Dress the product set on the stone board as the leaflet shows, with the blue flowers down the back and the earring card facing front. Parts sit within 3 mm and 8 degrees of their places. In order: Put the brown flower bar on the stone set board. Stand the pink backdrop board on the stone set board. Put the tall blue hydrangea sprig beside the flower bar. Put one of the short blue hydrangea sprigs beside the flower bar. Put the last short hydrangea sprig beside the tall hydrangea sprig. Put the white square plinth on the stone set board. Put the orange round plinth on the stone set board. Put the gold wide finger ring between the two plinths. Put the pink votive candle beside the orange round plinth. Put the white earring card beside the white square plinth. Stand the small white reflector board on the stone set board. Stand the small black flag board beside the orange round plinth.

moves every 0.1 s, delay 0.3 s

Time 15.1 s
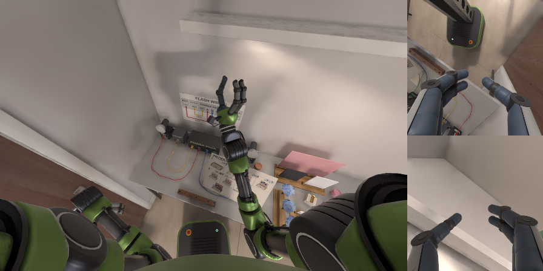C554 R522566350502409540551466421047t500467645i512531647m488531647e556658244 L391696276527596500404527487024t500521645i512480646m488480646e460656228

R484557510474494496500
R484558509474494496500
R484559507474494496500
R485560505474495497500
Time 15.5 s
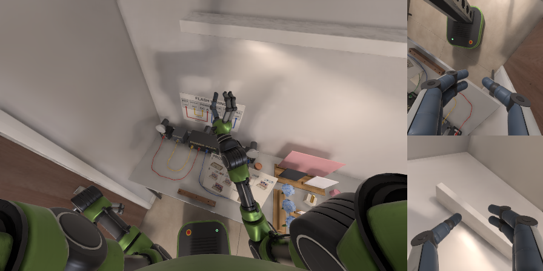C554 R517583354494423564553444437047t500467645i512531647m488531647e559658237 L391696276527596500404527487024t500521645i512480646m488480646e460656228

R485561503474495497500
R485562502474495497500
R485563500473495497500
R485564499473495497500
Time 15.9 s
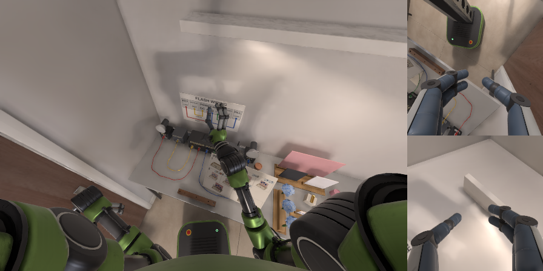C554 R511602357487444582554427458047t500467645i512531647m488531647e561657233 L391696276527596500404527487024t500521645i512480646m488480646e460656228

R485564497473496497500
R486565496474496496500
R486565494474496496500
R486565492473496496500
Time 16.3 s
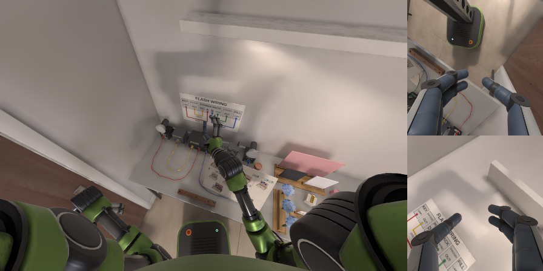C554 R506623358482469593554417483047t500467645i512531647m488531647e562657232 L391696276527596500404527487024t500521645i512480646m488480646e460656228

R486565490473497496500
R486565488473497496500
R486565487473497496500
R486564485473497496500
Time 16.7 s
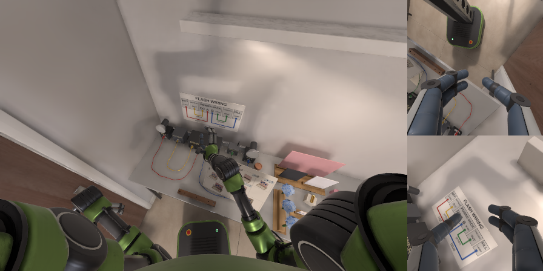C554 R502644357477497597550414509047t500467645i512531647m488531647e563657232 L391696276527596500404527487024t500521645i512480646m488480646e460656228

R486563484473497496500
R486562482473497495500
R487561481474498495500
R488561480473498495500
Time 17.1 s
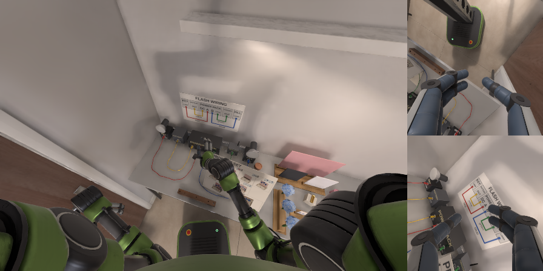C554 R497665353475525593546418535047t500467645i512531647m488531647e561657235 L391696276527596500404527487024t500521645i512480646m488480646e460656228

R488560479474498494500
R488559477473498494500
R489557476473498494500
R490555475473498494500
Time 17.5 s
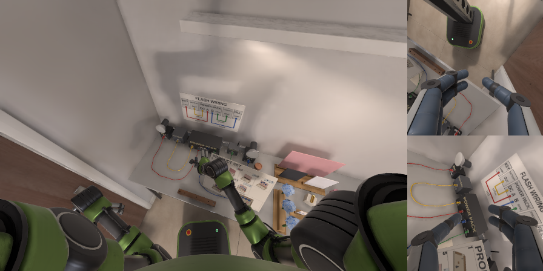C554 R493685347475551582542429557047t500467645i512531647m488531647e559658240 L391696276527596500404527487024t500521645i512480646m488480646e460656228

R491554474474498494500
R492552473474498494500
R493551471474498493500
R494549470474498493500
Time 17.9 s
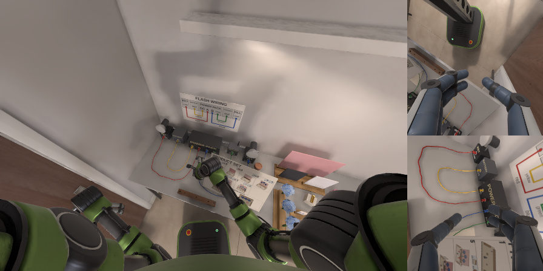C554 R489703340477574564536446576047t500467645i512531647m488531647e555658246 L391696276527596500404527487024t500521645i512480646m488480646e460656228

R496547469474499493500
R498545468474499494500
R500542468474500494500
R501540467475500494500
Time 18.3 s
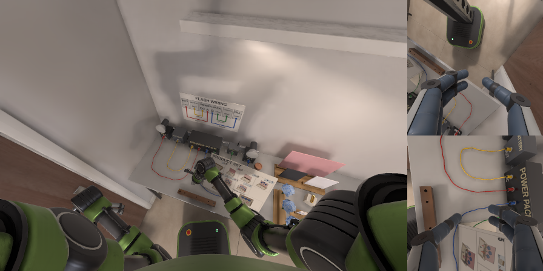C554 R487720331482590541531466589047t500467645i512531647m488531647e550658253 L391696276527596500404527487024t500521645i512480646m488480646e460656228

R503537466476501494500
R504535466477501495500
R505530468479501495500
R506526471481501496500
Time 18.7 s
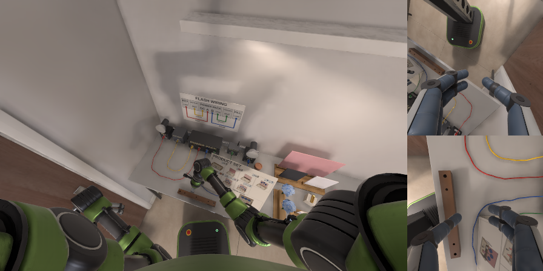C554 R487733320488598515530489595047t500467645i512531647m488531647e545657260 L391696276527596500404527487024t500521645i512480646m488480646e460656228

R505519477485501497500
R505513483489501498500
R503508489
hold
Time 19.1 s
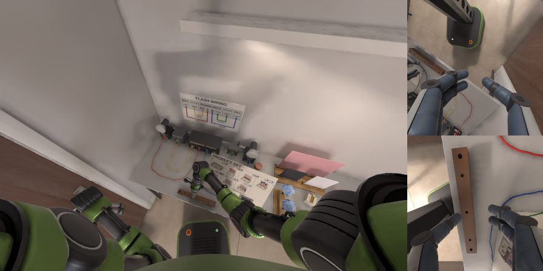C554 R488743310494600492531509595047t500467645i512531647m488531647e542655266 L391696276527596500404527487024t500521645i512480646m488480646e460656228

R501501497
hold
hold
hold
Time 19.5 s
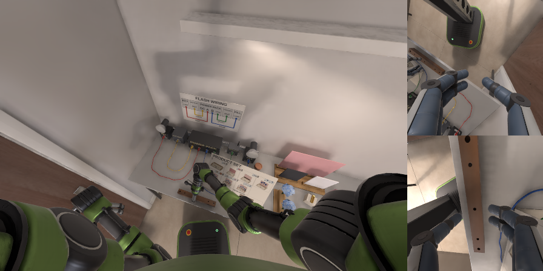C554 R489746307495599485532516594047t500467645i512531647m488531647e541654267 L391696276527596500405527487024t500521645i512480646m488480646e460656228

hold
hold
R501500500
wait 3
R501502499
R500506498
R500512497500500499500
R499517496
R500520497
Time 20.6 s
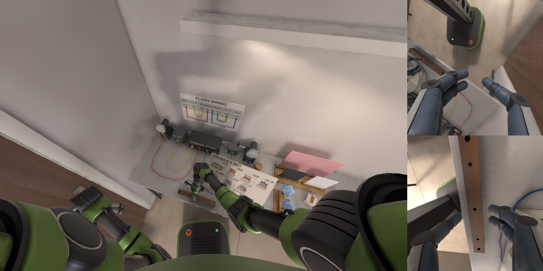C554 R489746307495599485532516594047t500467645i512531647m488531647e540654268 L391696276527596500405527487024t500521645i512480646m488480646e460656228

R500520498
R501516498
R501511498
R501506499
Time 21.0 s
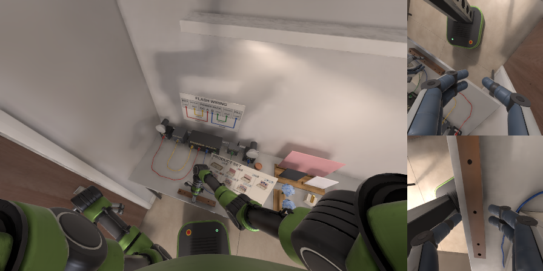C554 R489752306496599485532516593047t500467645i512531647m488531647e538653271 L391696276527596500404527487024t500521645i512480646m488480646e460656228

hold
hold
hold
hold
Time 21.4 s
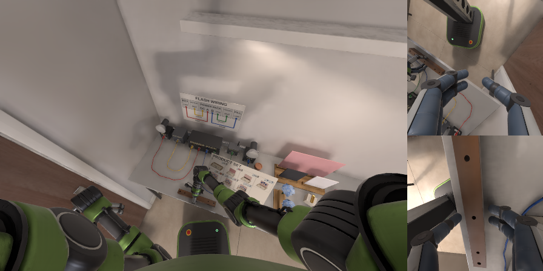C554 R489755306496599485532516594047t500467645i512531647m488531647e537652273 L391696276527596500405527487024t500521645i512480646m488480646e460656228

Rt500505500i500495500m500495500
hold
Ri500495500m500495500
Rt500504500i500495500m500495500
Rt500504500i500495500m500495500
Rt500504500i500495500m500495500
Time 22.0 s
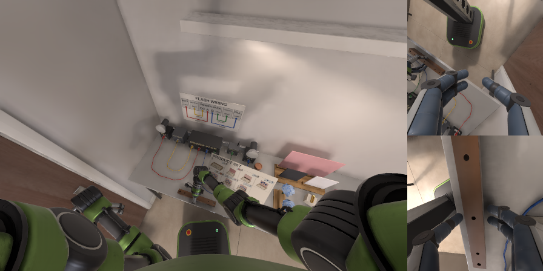C554 R489755306496599485532516594040t500471645i512528647m488528647e536652273 L391696276527596500405527487024t500521645i512480646m488480646e460656228

R500500499t500504500i500495500m500495500
Rt500499500i500495500m500495500
Rt500503499i500498499m500498499
Rt500509498i500494498m500494498
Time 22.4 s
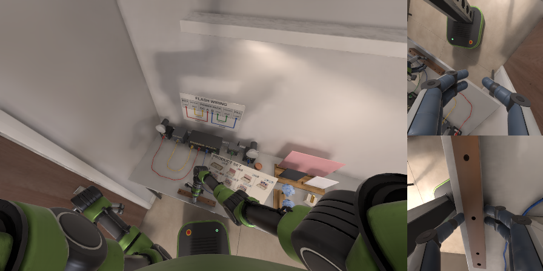C554 R489755306496599485532516594031t500475645i512522647m488522647e536652273 L391696276527596500405527487024t500521645i512480646m488480646e460656228

Rt500515495i500491497m500491497
Rt500516495i500489497m500489497
R501498499i500488496m500488496
R501495499
R500489499500501501500
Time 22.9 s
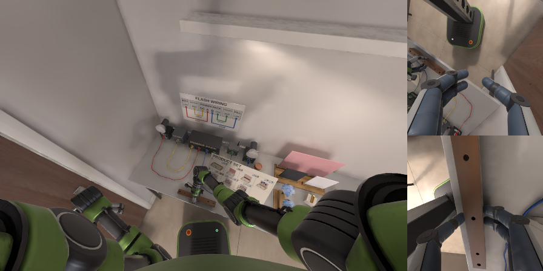C554 R489756306496599485532515594028t500476645i512521646m488521646e536652273 L391696276527596500405527487024t500521645i512480646m488480646e460656228

R500481500500502501500
R500470499500504502500
R500457500501507503500
R501445498501510505500
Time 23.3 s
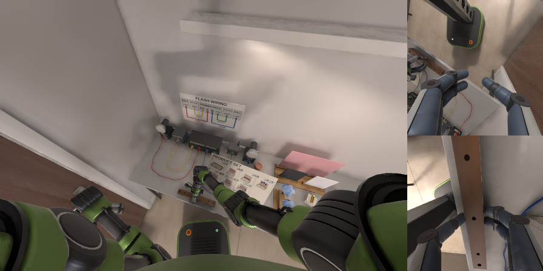C554 R489754306495599485532515593027t500477645i512521647m488521647e538653271 L391696276527596500405527487024t500521645i512480646m488480646e460656228

R503436497502514506500
R506430495503517506500
R509427494503518506500
R511425494504519506500
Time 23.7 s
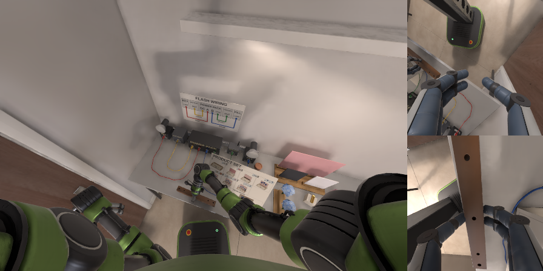C554 R488741306491599487539516591027t500477645i512521647m488521647e545656261 L391696276527596500405527487024t500521645i512480646m488480646e460656228

R512425494504518505500
R512426495505518504500
R511428496505517504500
R509433498505515504500
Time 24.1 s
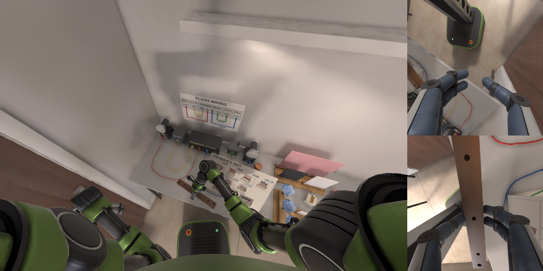C554 R490719305483598493554515582027t500477645i512521647m488521647e554658248 L391696276527596500405527487024t500521645i512480646m488480646e460656228

R508441500504513503500
R506453502503509502500
R504467502503506501500
R502479501502504501500
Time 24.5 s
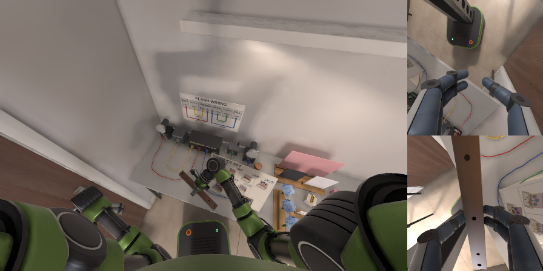C554 R493697305478598502568513572027t500477645i512521647m488521647e558658241 L391696276527596500405527487024t500521645i512480646m488480646e460656228

R501489500
hold
hold
hold
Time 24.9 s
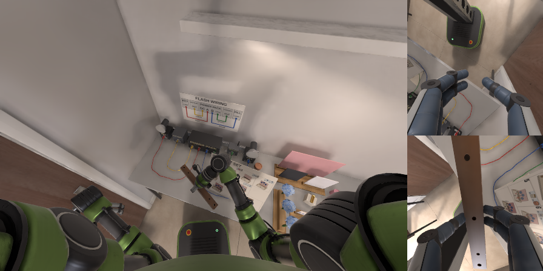C554 R495687305477597506573513568027t500477645i512521647m488521647e558658240 L391696276527596500405527487024t500521645i512480646m488480646e460656228

B500499500
B500496497
B500490492
B500482486
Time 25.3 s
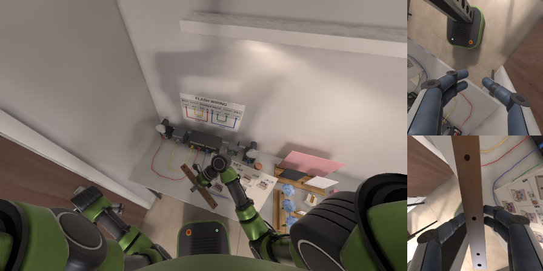C554 R495686305477597507573513567027t500477645i512521647m488521647e558658240 L391696276527596500405527487024t500521645i512480646m488480646e460656228

B500474481
B499466476
B499459470
R503499499 B499453465
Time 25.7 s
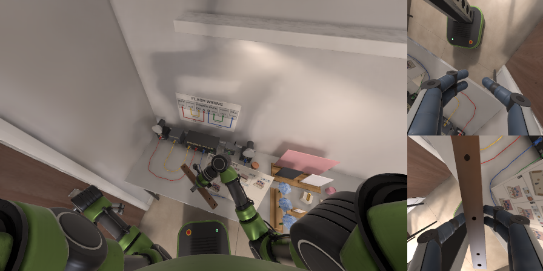C554 R496686306477597507573512567027t500477645i512521647m488521647e560658240 L392697276528596500405527487024t500521645i512480646m488480646e462656228

B499448461
B498443457
B498438454
B497433451
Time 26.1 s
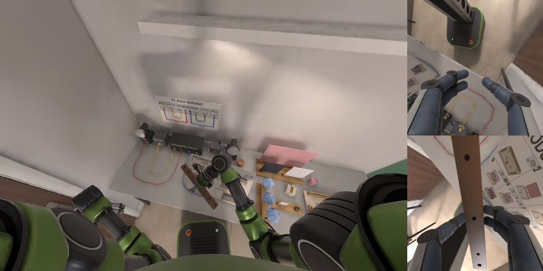C554 R495686305477597507573513567027t500477645i512521647m488521647e559658239 L391696276527596500405527487024t500521645i512480646m488480646e461656228

B497430448
B497428446
B497427445
B497426445
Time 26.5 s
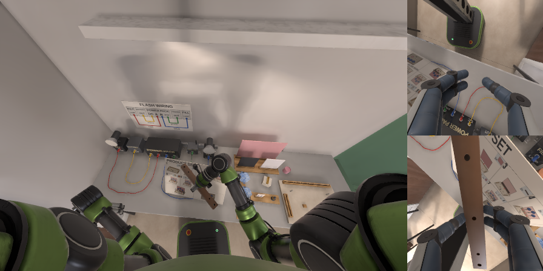C554 R495686305477597507573513567027t500477645i512521647m488521647e559658239 L391697276527596499405527487024t500521645i512480646m488480646e461656228

B497426445
B497427445
B496428446
B497431448
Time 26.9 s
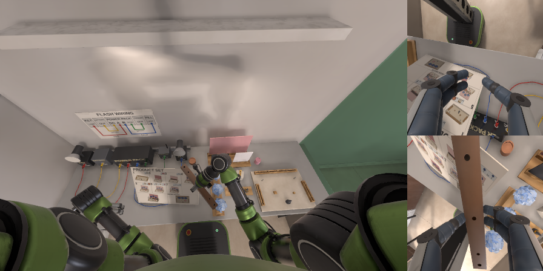C554 R495686305477597507573513567027t500477645i512521647m488521647e558658239 L391696276527596499404527487024t500521645i512480646m488480646e460656228

B497434452
B498439455
B498444458
B499449461
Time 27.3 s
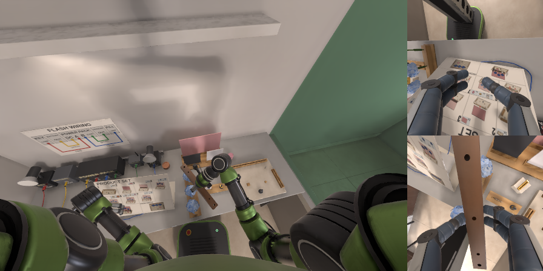C554 R494686305477597507573513567027t500477645i512521647m488521647e557658239 L390696276527596499404527487024t500521645i512480646m488480646e459656228

B499455466
B499462472
B499469477
B500476482
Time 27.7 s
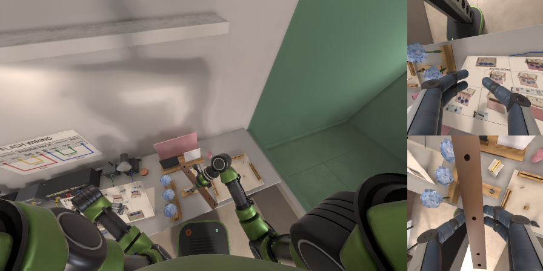C554 R494686305477597507573513567027t500477645i512521647m488521647e557658240 L390696276527596499404527487024t500521645i512480646m488480646e459656228

B500484488
B500492494
hold
hold
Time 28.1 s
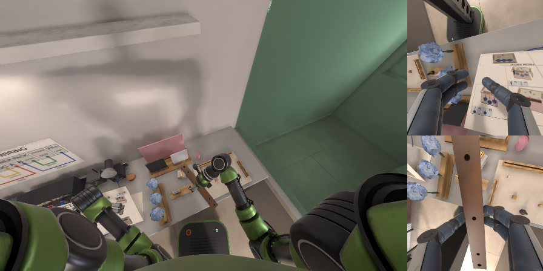C554 R494686305477597507573513567027t500477645i512521647m488521647e557658240 L390696276527596500404526487024t500521645i512480646m488480646e458656228

hold
hold
hold
L503498500
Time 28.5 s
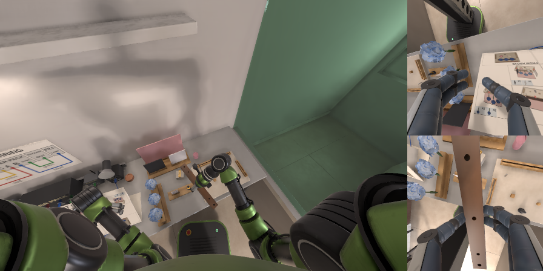C554 R495686306477597507573513567027t500477645i512521647m488521647e559658240 L391697276527596500405527487024t500521645i512480646m488480646e461656228

L503497505500502500500
L504495511500504500500
L507491523501509500500
L511488534501513500500
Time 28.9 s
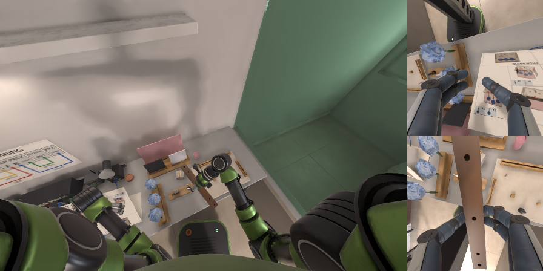C554 R494686306477597507573513567027t500477645i512521647m488521647e558658240 L391696276527596499404527488024t500521645i512480646m488480646e460656228

L515485547502517499500
L518485557502521499500
L519486564502523499500
L520489567503524500500
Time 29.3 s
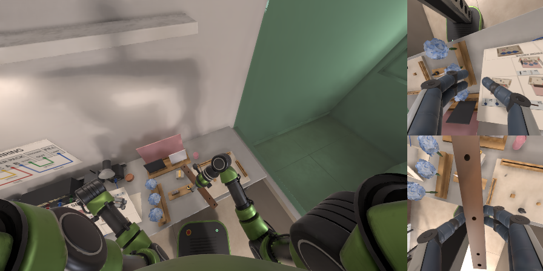C554 R495686306477597507573513567027t500477645i512521647m488521647e558658240 L394693286527596497404527499024t500521645i512480646m488480646e456657229

L520492568503523500500
L519495569503523500500
L518497569503522500500
L518498569503522501500
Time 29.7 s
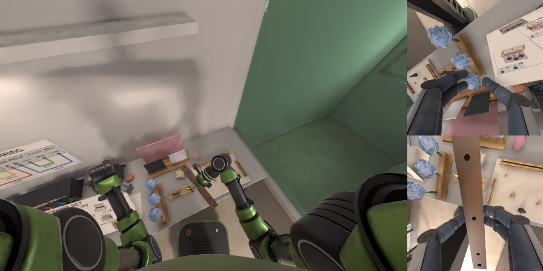C554 R495686305477597507573513567027t500477645i512521647m488521647e558658240 L399690306526596492407527523024t500521645i512480646m488480646e446658237

Rt500513497i500487496m500487496 L518499569503522501500
L518499570503521502500
L517499570503521502500
L517499570503520502500
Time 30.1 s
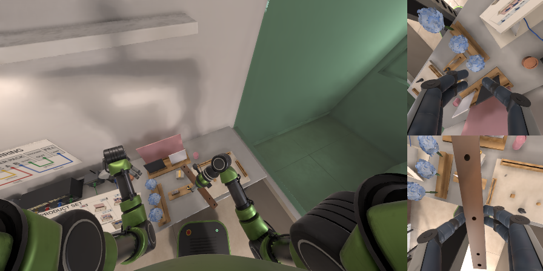C554 R495686305477597507573513567027t500477645i512521647m488521647e558658240 L405689330522597488416525548024t500521645i512480646m488480646e440657250

L518500569503520502500
L518500569503520502500
L519500568503521503500
L519500567503521503500
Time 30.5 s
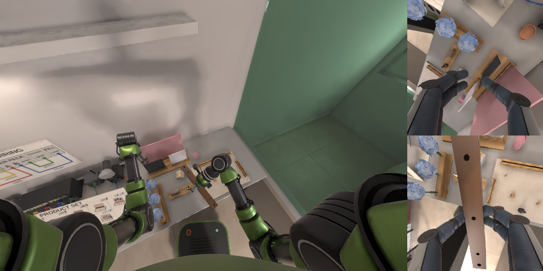C554 R495686305477597507573513567027t500476645i512521646m488521646e558658239 L410689349518597486426523564024t500521645i512480646m488480646e437654266

L519501563503520503500
L518502559503519502500
L516502550503516501500
L514502541502514501500
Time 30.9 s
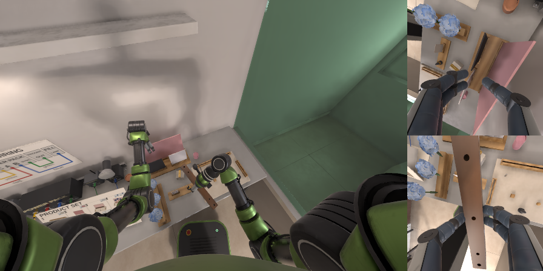C554 R495686305477597507573513567027t500476645i512521646m488521646e558658239 L416690370512598484442520579024t500521645i512480646m488480646e436648281

L511502530502510501500
L508501520502508501500
L505501511
hold
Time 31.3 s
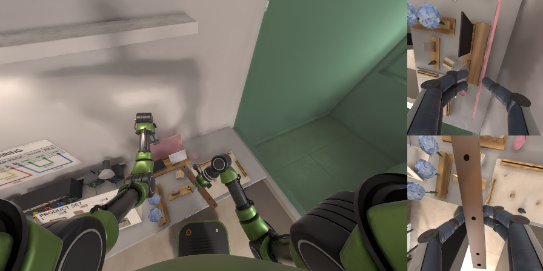C554 R495686305477597507573513567027t500476645i512521646m488521646e558658239 L420691384508598484455518588024t500521645i512480646m488480646e437641292

L501499501
hold
L500499499
hold
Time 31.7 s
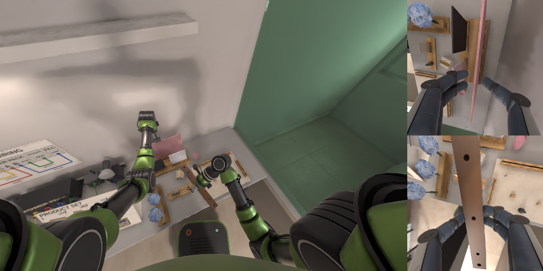C554 R495686305477597507573513567027t500476645i512521646m488521646e558658239 L421691387507599485459516590024t500521645i512480646m488480646e437640294

hold
L501502498
L501505498
L502510497501500500500
L503515497
L503520497
L502522497
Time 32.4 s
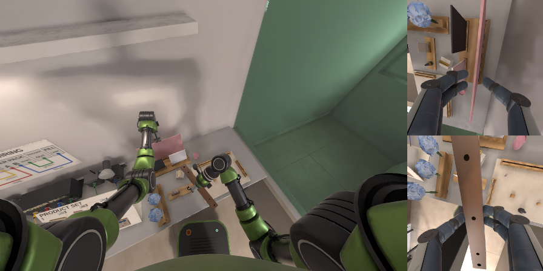C554 R495686305477597507573513567027t500476645i512521646m488521646e558658239 L421693387507599485459516590024t500521645i512480646m488480646e437640294

L501522498
L501520498
L501515498
L501510498
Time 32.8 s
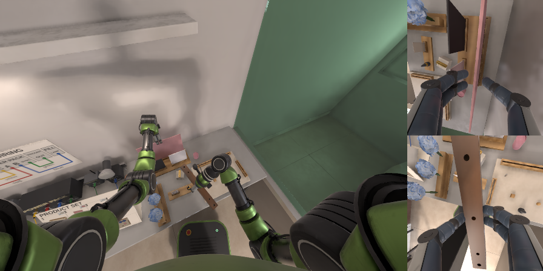C554 R495686305477597507573513567027t500476645i512521646m488521646e558658239 L422699387507599486459516590024t500521645i512480646m488480646e437641293

hold
hold
L500500499
hold
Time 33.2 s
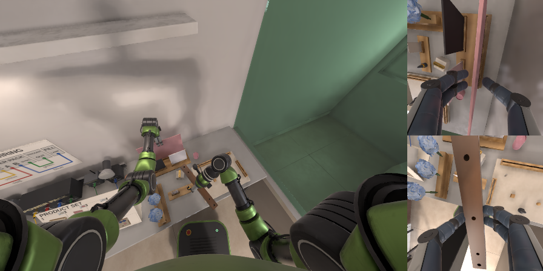C554 R495686305477597507573513567027t500476645i512521646m488521646e558658239 L422704387507599486459516590024t500521645i512480646m488480646e438641293

L500499499
Rt500514495i500488496m500488496
hold
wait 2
L500498498
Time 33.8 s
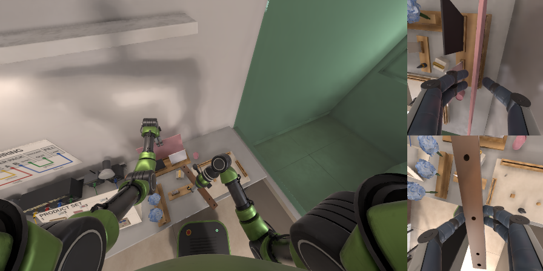C554 R495686305477597507573513567027t500476645i512521646m488521646e558658239 L422704387507599486459515590024t500521645i512480646m488480646e438641293

hold
hold
hold
Lt500496500i500504500m500504500
Lt500495500i500505500m500505500
